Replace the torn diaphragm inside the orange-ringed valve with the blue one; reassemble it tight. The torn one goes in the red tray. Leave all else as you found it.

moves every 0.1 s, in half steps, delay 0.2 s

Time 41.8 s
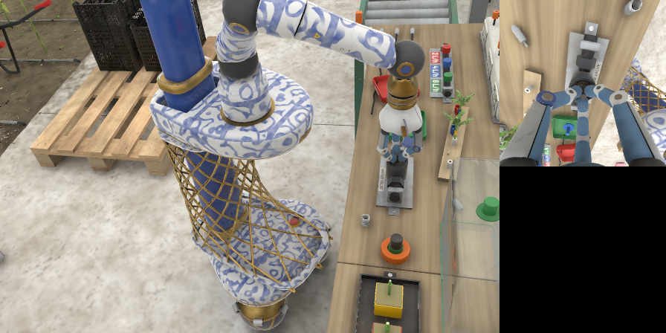C543 R555701454500600500417500556006t500490646i510506646m490506646e482609474

R501454513500498497500
R504452527499494496500
R509470558497488491500
R512492586499482487500
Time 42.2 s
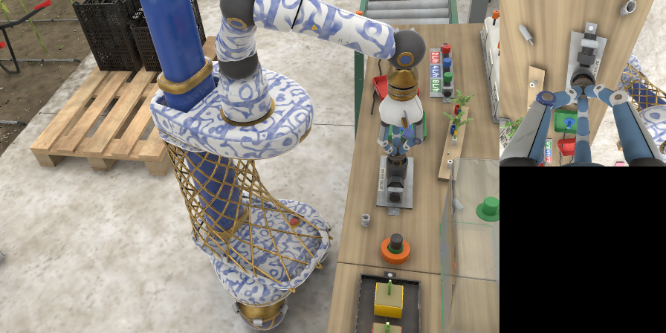C543 R556693455501600499416501555006t500490646i510506646m490506646e480605479

R514500598497478486500
R514500598497478486500
R514500601497478486500
R513502599497478483500
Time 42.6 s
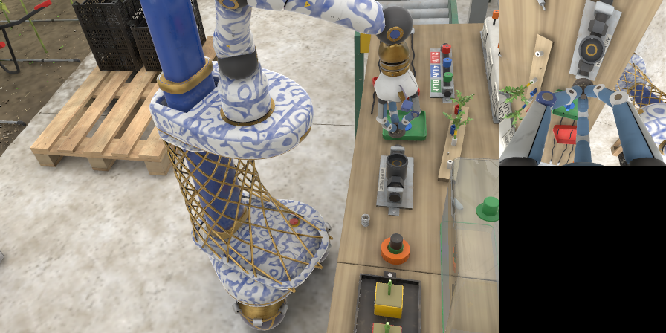C543 R559690474511599498410511542006t500490646i510506646m490506646e476598488

R514502598497476483500
R514500598499476484500
R514500598499478484500
R514500598497478483500
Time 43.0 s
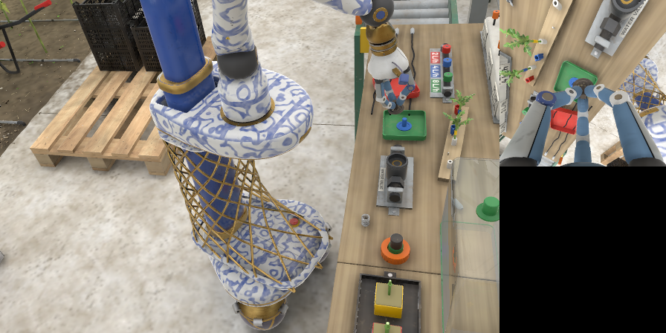C543 R562690496523597497406523525006t500490646i510506646m490506646e475593497

R516500599496478484500
R517500598499478484500
R516502596499476484500
R516504594499478484500
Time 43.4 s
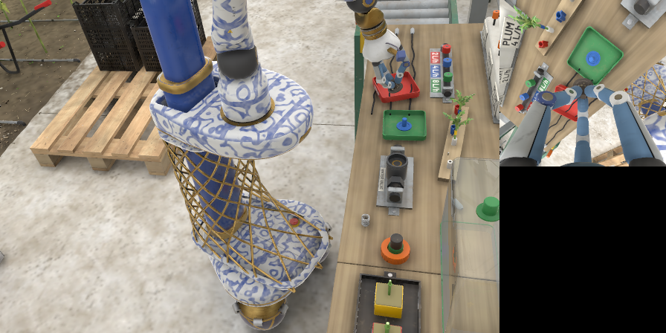C543 R566690519535594499407535508006t500490646i510506646m490506646e476589507

R520520584497482486500
R523536570499484487500
R522542546500490492500
R517542520
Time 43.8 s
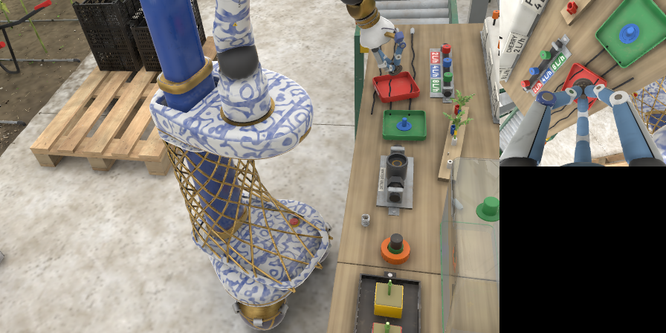C543 R570694538545589503411545493006t500490646i510506646m490506646e482588517

R508528506500498497500
R503508500
R500500500500500500500
hold
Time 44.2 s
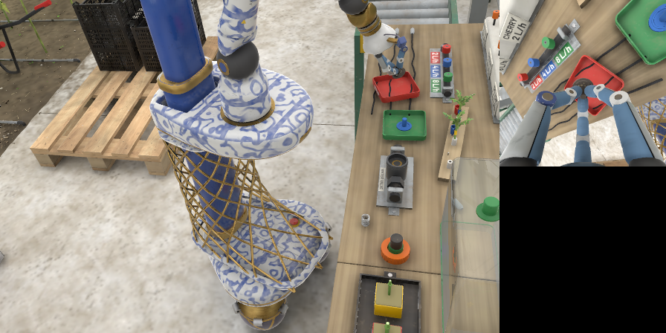C543 R573701543547588505412547490006t500490646i510506646m490506646e489589518

hold
R499510504
R498524507
R500534511
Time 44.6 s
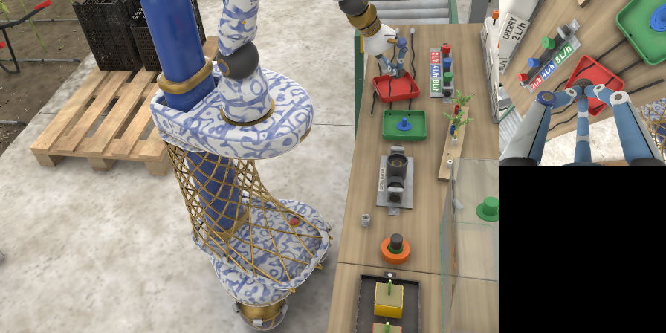C543 R573701543547588505412547490006t500490646i510506646m490506646e490589518

R500536514
R498530510
R499524504t500508496i490493494m510494494
R499520501t500503499i496497498m504498498
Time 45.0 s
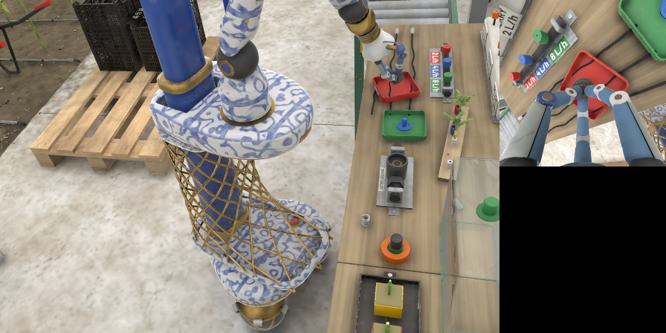C543 R573709546546589505412546490006t500490646i510506646m490506646e496591522

R499516501t500499500i501500500m499500500
R500508500t500499500i501501500m499501500
R500502500t500498500i501501500m499501500
Rt500498500i502501500m498501500
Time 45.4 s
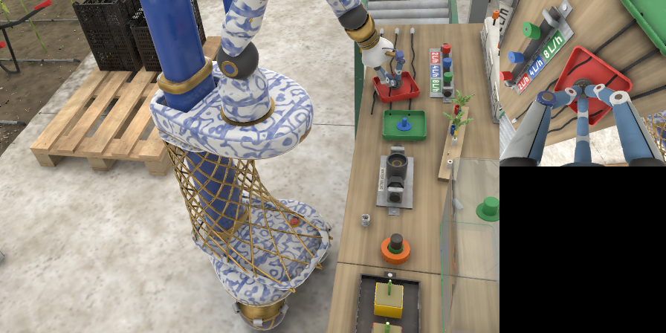C543 R572713546546589505412546490009t500489647i511507647m488507646e499592523

Rt500494500i504502500m496502500
Rt500492500i506503500m494503500
Rm496502500
hold
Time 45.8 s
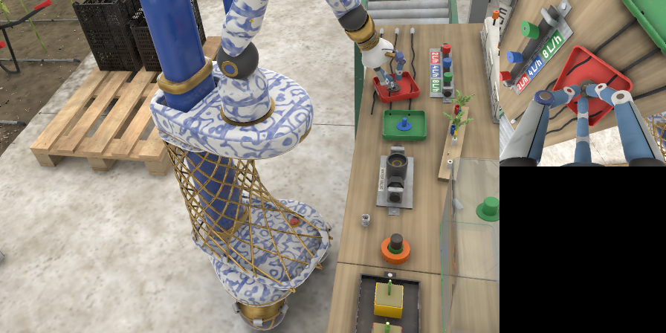C543 R572714546546589505412546490016t500485647i514508647m486508646e499592523

hold
R494482500
R487464498
R480452494
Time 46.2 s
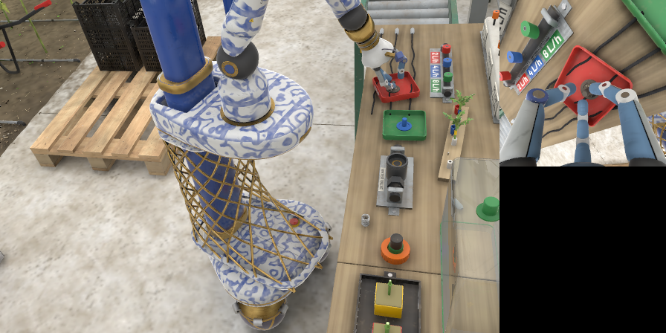C543 R572713547546589505412546490024t500480647i518510647m483510646e497591523

R480452488500502503500
R489468466503512511500
R498486443504520518500
R504496432504524524500
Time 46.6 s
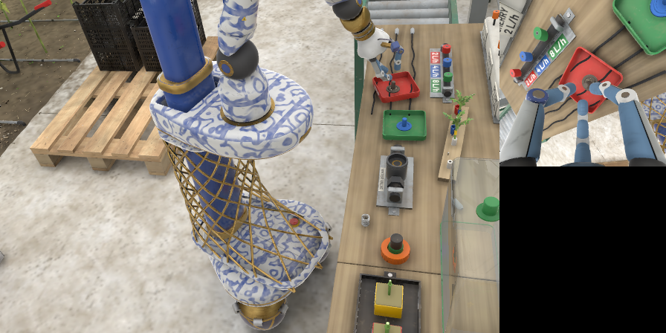C543 R569703544545589504411546492025t500479647i518510647m483510646e487588521

R505498431504526524500
R504500429504526524500
R504500429504526524500
R507498429504526524500
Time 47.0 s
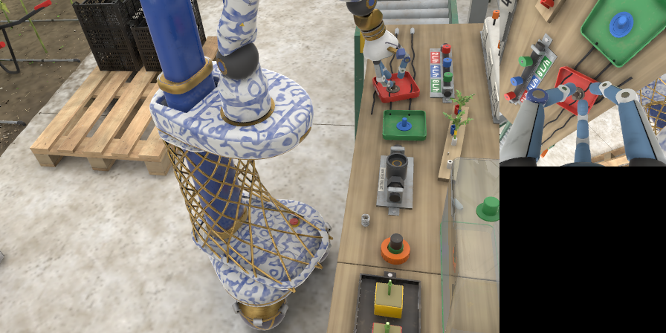C543 R569702529530595500405530511025t500479647i518510647m483510646e490591509

R507498429503526523500
R507500429503526523500
R507502432503524523500
R505512448503518517500
